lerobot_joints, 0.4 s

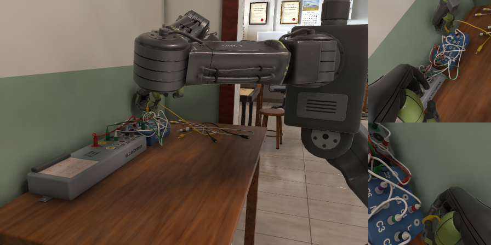R joints 91 20 -99 62 86 -43 1, 671 -62 90, 14 -8 -99, 73 68 5, 2, tips 18 33 107, 18 55 110, 7 46 62, -10 43 55, -22 42 50. L joints 89 55 -71 131 69 -86 59, 421 157 191, 0 1 -100, -97 25 0, 12, tips 17 -28 106, 18 -67 108, 6 -43 74, -10 -40 66, -21 -39 60. Torso joints 334. Base. Camera -58 911 333, 48 -84 -23, -87 -50 1
{"right_j1.pos": 91.3, "right_j2.pos": 20.0, "right_j3.pos": -99.0, "right_j4.pos": 62.3, "right_j5.pos": 85.5, "right_j6.pos": -42.8, "right_j7.pos": 1.1, "right_grip.pos": 2, "right_thumb_x.pos": 17.6, "right_thumb_y.pos": 33.3, "right_thumb_z.pos": 107.2, "right_index_x.pos": 18.3, "right_index_y.pos": 54.9, "right_index_z.pos": 110.0, "right_middle_x.pos": 6.5, "right_middle_y.pos": 45.6, "right_middle_z.pos": 62.1, "right_ring_x.pos": -10.3, "right_ring_y.pos": 43.4, "right_ring_z.pos": 55.3, "right_little_x.pos": -22.0, "right_little_y.pos": 41.9, "right_little_z.pos": 50.5, "left_j1.pos": 88.6, "left_j2.pos": 54.8, "left_j3.pos": -71.0, "left_j4.pos": 130.5, "left_j5.pos": 68.7, "left_j6.pos": -85.8, "left_j7.pos": 59.3, "left_grip.pos": 13, "left_thumb_x.pos": 16.9, "left_thumb_y.pos": -27.6, "left_thumb_z.pos": 106.4, "left_index_x.pos": 17.7, "left_index_y.pos": -66.8, "left_index_z.pos": 108.0, "left_middle_x.pos": 6.3, "left_middle_y.pos": -43.2, "left_middle_z.pos": 74.1, "left_ring_x.pos": -9.8, "left_ring_y.pos": -39.8, "left_ring_z.pos": 66.2, "left_little_x.pos": -21.3, "left_little_y.pos": -38.6, "left_little_z.pos": 59.8, "t1.pos": 333.7, "forward.pos": 0.0, "left.pos": 0.0, "turn_left.pos": 0.0}

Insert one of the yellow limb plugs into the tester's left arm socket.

{"right_j1.pos": 88.0, "right_j2.pos": 20.1, "right_j3.pos": -94.6, "right_j4.pos": 57.9, "right_j5.pos": 92.4, "right_j6.pos": -43.1, "right_j7.pos": -5.9, "right_grip.pos": 0, "right_thumb_x.pos": 18.5, "right_thumb_y.pos": 43.5, "right_thumb_z.pos": 102.0, "right_index_x.pos": 21.6, "right_index_y.pos": 42.0, "right_index_z.pos": 102.0, "right_middle_x.pos": 6.6, "right_middle_y.pos": 45.7, "right_middle_z.pos": 62.0, "right_ring_x.pos": -10.6, "right_ring_y.pos": 42.9, "right_ring_z.pos": 55.8, "right_little_x.pos": -22.2, "right_little_y.pos": 41.8, "right_little_z.pos": 51.0, "left_j1.pos": 88.6, "left_j2.pos": 54.7, "left_j3.pos": -71.0, "left_j4.pos": 130.5, "left_j5.pos": 68.7, "left_j6.pos": -85.8, "left_j7.pos": 59.3, "left_grip.pos": 13, "left_thumb_x.pos": 17.5, "left_thumb_y.pos": -26.7, "left_thumb_z.pos": 107.0, "left_index_x.pos": 18.5, "left_index_y.pos": -66.6, "left_index_z.pos": 108.3, "left_middle_x.pos": 6.3, "left_middle_y.pos": -43.2, "left_middle_z.pos": 74.3, "left_ring_x.pos": -9.8, "left_ring_y.pos": -39.8, "left_ring_z.pos": 66.1, "left_little_x.pos": -21.1, "left_little_y.pos": -38.6, "left_little_z.pos": 59.9, "t1.pos": 333.7, "forward.pos": -0.2, "left.pos": 0.0, "turn_left.pos": 0.0}
